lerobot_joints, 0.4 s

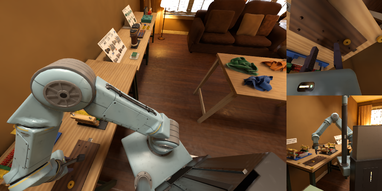R joints -51 37 38 111 -46 50 -5, 152 463 896, 0 0 -100, -98 -18 0, 44. Torso joints 485. Camera 4 150 1463, 52 -28 -81, -47 -88 0
{"j1.pos": -51.1, "j2.pos": 37.0, "j3.pos": 38.1, "j4.pos": 111.1, "j5.pos": -46.2, "j6.pos": 50.3, "j7.pos": -5.2, "grip.pos": 61, "t1.pos": 485.5}

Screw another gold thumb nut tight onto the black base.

{"j1.pos": -58.1, "j2.pos": 42.5, "j3.pos": 40.3, "j4.pos": 108.4, "j5.pos": -52.7, "j6.pos": 51.3, "j7.pos": -16.8, "grip.pos": 61, "t1.pos": 485.5}
